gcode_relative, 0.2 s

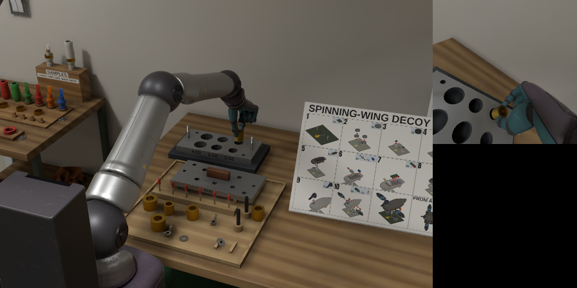R 819 -31 85, 0 0 -100, 99 -12 0, 11, tips 15 29 125, 15 65 126, 6 45 62, -11 43 56, -22 42 51. Base. Camera -688 -551 943, 81 32 -49, 36 -93 -1

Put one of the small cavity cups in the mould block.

G91 G1 X1.5 Y0.2 Z-1.6 A-0.9 B-0.6 C0.0 S0.0
